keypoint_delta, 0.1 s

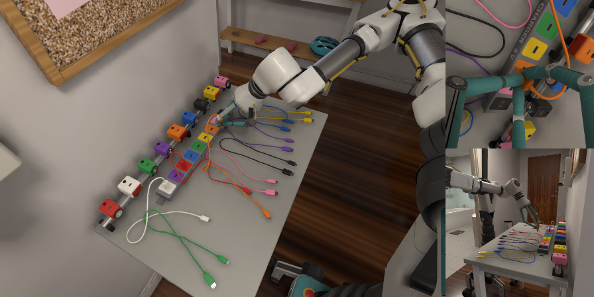R -19 581 563, -46 85 25, -75 -52 41, 5, tips 0 -1 197, 12 5 199, -12 5 199. Base. Camera 681, -3 79 62, 100 4 0

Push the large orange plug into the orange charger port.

R500500500495497503503503499t500502500i480496493m520496493 B500500500
